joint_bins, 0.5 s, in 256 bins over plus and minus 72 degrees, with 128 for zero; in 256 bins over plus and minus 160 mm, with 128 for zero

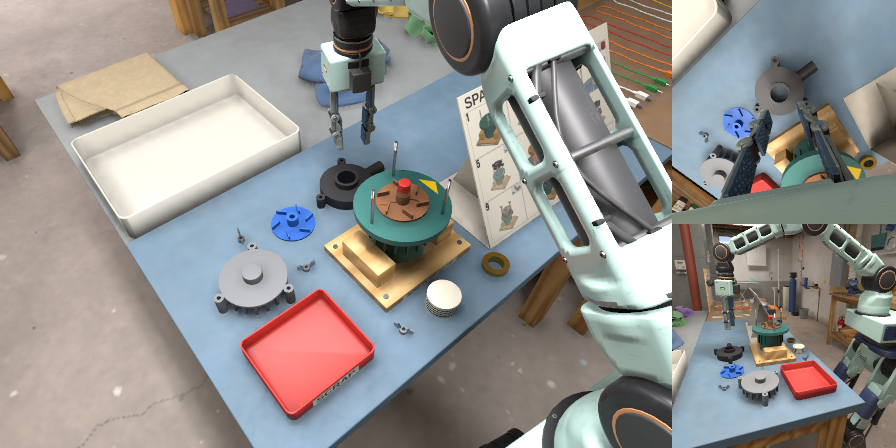R joints 1 52 -11 62 9 66 2, 669 -69 158, 2 0 -100, -22 -97 0, 42. Torso joints 397. Base. Camera 65 292 724, 57 -30 -76, -50 -87 -3

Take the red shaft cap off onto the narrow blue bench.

129 100 126 155 125 129 123 67 128 128 128 128
